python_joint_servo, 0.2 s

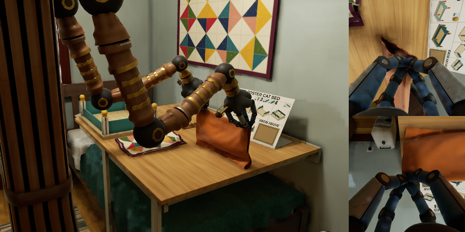R joints 17 13 -25 108 1 -88 -36, 745 -203 228, 53 0 -85, 60 71 37, 3, tips 0 -10 178, 16 0 178, -2 13 177, -13 -2 180. L joints 11 15 -27 106 -2 -89 -118, 745 133 229, 53 0 -85, 60 71 37, 5, tips 0 10 179, 11 2 178, -1 -14 178, -16 -1 179. Torso joints 567. Base. Camera -214 -1116 645, 51 81 -29, 85 -53 2
right.servo_j([0.304, 0.230, -0.439, 1.882, 0.014, -1.539, -0.627])
right.gripper.move(0.003)
right.move_thumb(0.000, -0.010, 0.178)
right.move_index(0.016, 0.000, 0.178)
right.move_middle(-0.002, 0.013, 0.177)
right.move_ring(-0.013, -0.002, 0.180)
left.servo_j([0.190, 0.257, -0.470, 1.854, -0.043, -1.549, -2.065])
left.gripper.move(0.005)
left.move_thumb(0.000, 0.010, 0.179)
left.move_index(0.011, 0.002, 0.178)
left.move_middle(-0.001, -0.014, 0.178)
left.move_ring(-0.016, -0.001, 0.179)
torso.move(0.567)
base.move(0.000, 0.000, 0.000)

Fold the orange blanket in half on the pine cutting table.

right.servo_j([0.320, 0.148, -0.439, 1.932, -0.017, -1.477, -0.653])
right.gripper.move(0.000)
right.move_thumb(0.000, 0.014, 0.161)
right.move_index(-0.020, 0.000, 0.153)
right.move_middle(0.000, -0.018, 0.154)
right.move_ring(0.026, 0.000, 0.151)
left.servo_j([0.203, 0.175, -0.478, 1.903, -0.090, -1.483, -2.079])
left.gripper.move(0.000)
left.move_thumb(0.000, -0.016, 0.161)
left.move_index(-0.022, 0.000, 0.152)
left.move_middle(0.000, 0.020, 0.153)
left.move_ring(0.019, 0.000, 0.154)
